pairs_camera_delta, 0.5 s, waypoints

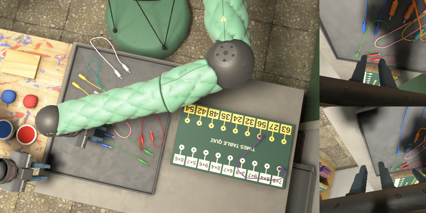R -370 209 947, 47 21 86, 20 -97 13, 26. L -200 91 1000, 48 24 84, 28 -95 12, 26. Base. Camera 1137, 0 -13 -99

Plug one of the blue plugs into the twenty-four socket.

R: position x=-2 y=+6 z=+62 rotation rx=-0.4 ry=+4.4 rz=+7.0 | L: position x=+2 y=+9 z=+63 rotation rx=-0.9 ry=+2.3 rz=+1.7 | base forward=+0 left=+0 turn_left=-0.1
